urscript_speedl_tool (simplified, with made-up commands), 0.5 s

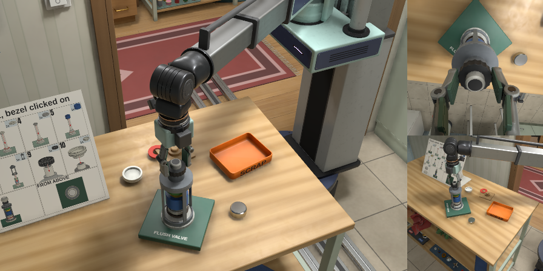R -57 815 823, 0 100 0, 83 0 56, 47. Camera 1021, 1 66 75, 100 -1 0

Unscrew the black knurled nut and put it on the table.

speedl(in_tool([0.000, 0.001, -0.001, 0.00, 0.00, -2.05]), a=5)
rq_move(162)
